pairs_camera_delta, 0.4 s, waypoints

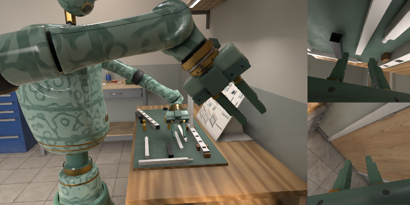R 178 18 394, 70 71 9, 66 -59 -48, 28. L 121 155 1011, 5 85 -52, 100 -4 3, 40. Base. Camera 455, -3 -97 -23

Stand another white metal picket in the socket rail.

R: position x=+0 y=+0 z=+0 | L: position x=+3 y=+36 z=+1 rotation rx=+0.3 ry=-0.5 rz=-0.4 | base forward=+0 left=+0 turn_left=+0.0
